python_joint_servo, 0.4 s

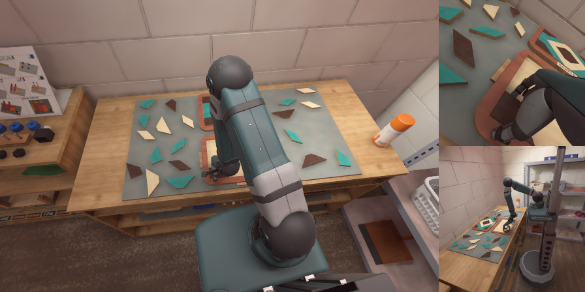R joints -11 56 136 -41 20, 409 94 40, -14 18 -97, 98 -9 -16, 44, tips 16 7 125, 15 88 125, 6 44 74. Torso joints 814. Base. Head -13 57. Camera 8 158 906, 53 -12 -84, -22 -98 0
arm.servo_j([-0.192, 0.969, 2.368, -0.708, 0.352])
arm.gripper.move(0.044)
arm.move_thumb(0.016, 0.007, 0.125)
arm.move_index(0.015, 0.088, 0.125)
arm.move_middle(0.006, 0.044, 0.074)
torso.move(0.814)
base.move(0.000, 0.000, 0.000)
head.move(-0.220, 1.001)

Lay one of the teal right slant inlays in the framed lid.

arm.servo_j([-0.191, 0.968, 2.363, -0.703, 0.351])
arm.gripper.move(0.035)
arm.move_thumb(0.015, 0.015, 0.125)
arm.move_index(0.015, 0.083, 0.125)
